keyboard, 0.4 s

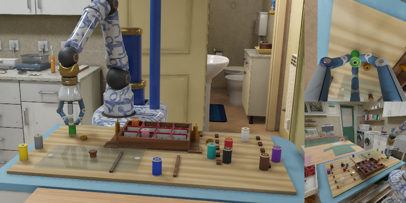R -303 437 1358, 1 100 0, 93 0 -36, 22, tips 0 -19 145, 16 9 146, -16 9 145. Base. Camera 501, 0 25 97, 100 -1 0

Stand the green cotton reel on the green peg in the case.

> d26 r55 s4 x15
